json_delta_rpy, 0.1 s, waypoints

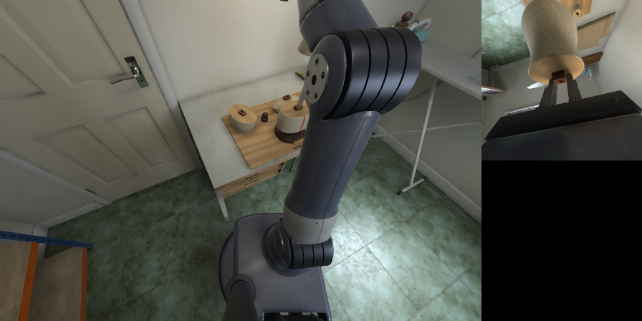R 593 -98 502, 31 -63 -71, 90 44 1, 21. Base. Camera 10 154 664, 53 0 -85, 0 -100 0

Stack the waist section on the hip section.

{"arm": {"position": {"x": 0.1, "y": 0.1, "z": -8.0}, "rotation": {"roll": -0.3, "pitch": 0.1, "yaw": 0.4}, "grip": 0.00}}
